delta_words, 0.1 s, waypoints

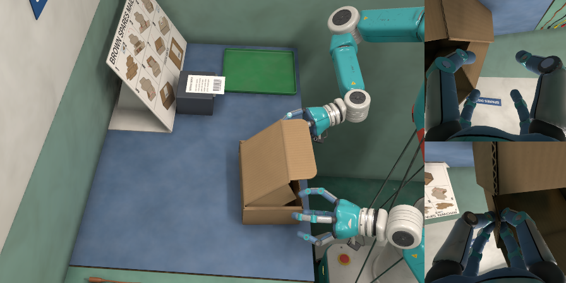R 183 924 800, -94 17 -29, 8 -73 -68, 2, tips 0 -7 122, 8 0 123, 0 9 123, -8 0 122. L 204 908 542, -90 31 32, -7 61 -79, 75, tips 0 45 123, 43 0 123, 0 -43 124, -43 0 123. Base. Camera 1821, 0 77 64, 100 0 0

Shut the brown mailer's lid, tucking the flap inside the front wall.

R left 2 down 2 away 1 tipright 1 close 2t501513493i476502483m502473479r520503486 L left 6 up 19 near 14 tipnear 15 tipright 7 open 7t500503500i504500500m500496500r496500500 B500500500
